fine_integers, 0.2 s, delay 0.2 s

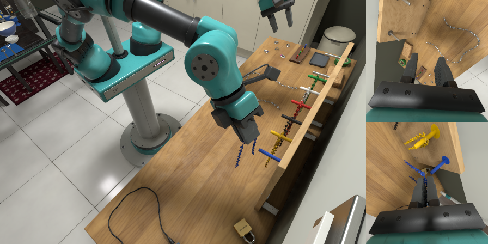R 870 -150 1078, 55 7 -83, 83 -21 53, 6. L 697 281 1097, 50 5 -86, -78 -40 -48, 36. Camera 988 -419 1472, -50 39 -78, 69 72 -9
86987,-14985,107787,21129,17492,6936,581,69678,28137,109737,-23176,14878,-5808,3626

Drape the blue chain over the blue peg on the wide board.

88846,-14793,107581,21139,17488,6934,14,69669,28160,109733,-23189,14887,-5801,3626
